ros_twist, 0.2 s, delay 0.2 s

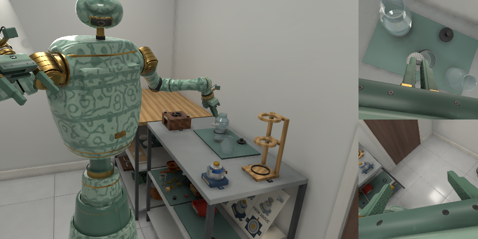R 277 -376 473, 71 28 -64, 40 -92 4, 110. L 230 637 167, 20 43 -88, 91 -41 1, 10. Base. Camera 978 -705 673, -57 75 -34, 79 62 5

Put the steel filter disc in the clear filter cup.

right_twist: {linear: {x: 0.000, y: 0.000, z: 0.000}, angular: {x: 0.00, y: 0.00, z: 0.00}}
right_gripper: {position: 0.110}
left_twist: {linear: {x: 0.078, y: -0.007, z: -0.012}, angular: {x: 0.00, y: 0.00, z: 0.00}}
left_gripper: {position: 0.000}
cmd_vel: {linear: {x: 0.000, y: 0.000}, angular: {z: 0.00}}
